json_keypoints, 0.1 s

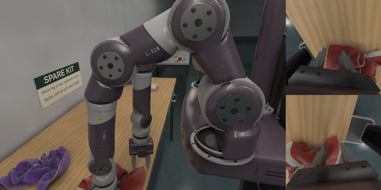R 313 -17 842, 5 3 -100, -94 -34 -6, 46. L 361 202 843, 5 -3 -100, 87 -49 6, 47. Base. Camera 136 547 1401, 24 -89 -38, -97 -24 -5
{"right": {"points": [307.4, -20.1, 961.5, 344.4, -5.5, 843.6, 282.5, -28.2, 839.8]}, "left": {"points": [355.3, 205.8, 962.4, 389.9, 186.0, 844.4, 332.2, 218.8, 840.7]}, "base": [0.0, 0.0, 0.000]}

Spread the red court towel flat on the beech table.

{"right": {"points": [306.9, -20.4, 946.6, 344.1, -5.7, 828.8, 282.1, -28.2, 824.9]}, "left": {"points": [355.1, 205.1, 946.6, 390.2, 186.1, 828.6, 332.5, 219.0, 824.9]}, "base": [0.0, 0.2, 0.000]}
